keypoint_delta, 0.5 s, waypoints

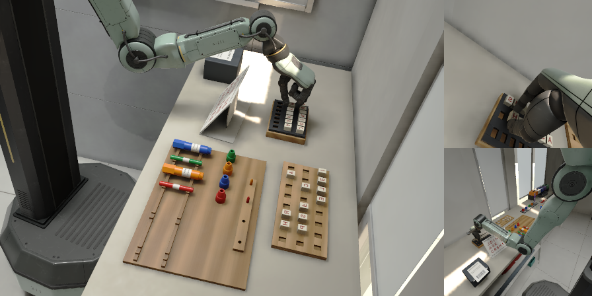R 297 747 1061, 3 100 0, 97 -2 -26, 6, tips 20 39 148, 21 72 150, 8 54 76, -13 52 68. Base. Camera 805, 8 67 74, 99 -11 0

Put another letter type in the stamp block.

R499506501506499497495499500t502512497i502487496m500499501r500500500 B500500500
